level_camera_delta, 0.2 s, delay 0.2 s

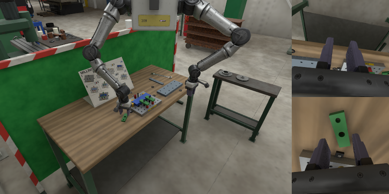R -155 805 975, 0 100 0, -97 0 25, 44. L 320 699 1062, 0 100 0, -67 0 -74, 28. Base. Camera 1739, 0 57 82, 100 1 0

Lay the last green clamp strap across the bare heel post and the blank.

R496511497500495500500 L500500500 B500500500
